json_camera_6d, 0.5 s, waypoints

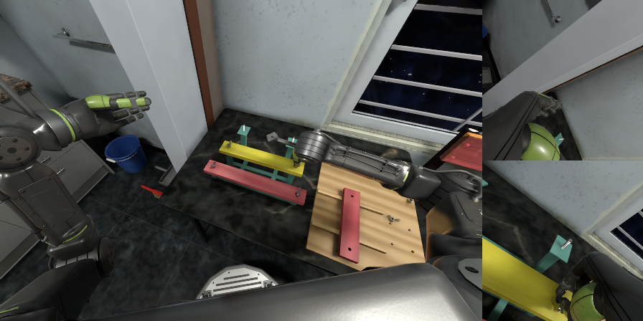R 198 6 652, 0 61 79, 41 -72 56, 0, tips 5 41 121, 17 54 123, 6 45 65, -10 42 57, -22 41 52. L -217 -136 397, 87 -32 38, 48 37 -79, 96, tips 15 12 123, 21 -106 124, 4 -106 125, -13 -107 122, -28 -104 102. Base. Head -8 52. Camera 662, 0 -61 -79
{"right": {"position": [0.198, 0.006, 0.652], "rotation": [-0.913, -0.323, 0.249, 0.408, -0.724, 0.557], "gripper": 0.000, "thumb": [0.005, 0.041, 0.121], "index": [0.017, 0.054, 0.123], "middle": [0.006, 0.045, 0.065], "ring": [-0.010, 0.042, 0.057], "little": [-0.022, 0.041, 0.052]}, "left": {"position": [-0.217, -0.136, 0.397], "rotation": [-0.110, -0.873, -0.475, 0.485, 0.370, -0.793], "gripper": 0.096, "thumb": [0.015, 0.012, 0.123], "index": [0.021, -0.106, 0.124], "middle": [0.004, -0.106, 0.125], "ring": [-0.013, -0.107, 0.122], "little": [-0.028, -0.104, 0.102]}, "base": [0.000, 0.000, 0.000], "head": [-0.141, 0.908]}

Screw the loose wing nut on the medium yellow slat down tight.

{"right": {"position": [0.199, -0.010, 0.627], "rotation": [-0.995, -0.082, 0.062, 0.103, -0.790, 0.605], "gripper": 0.026, "thumb": [0.018, 0.018, 0.125], "index": [0.014, 0.073, 0.125], "middle": [0.006, 0.044, 0.074], "ring": [-0.010, 0.041, 0.064], "little": [-0.021, 0.039, 0.059]}, "left": {"position": [-0.216, -0.136, 0.396], "rotation": [-0.110, -0.873, -0.476, 0.485, 0.371, -0.792], "gripper": 0.096, "thumb": [0.015, 0.012, 0.123], "index": [0.021, -0.106, 0.124], "middle": [0.004, -0.106, 0.125], "ring": [-0.013, -0.107, 0.122], "little": [-0.028, -0.104, 0.102]}, "base": [0.000, 0.000, 0.000], "head": [-0.141, 0.907]}
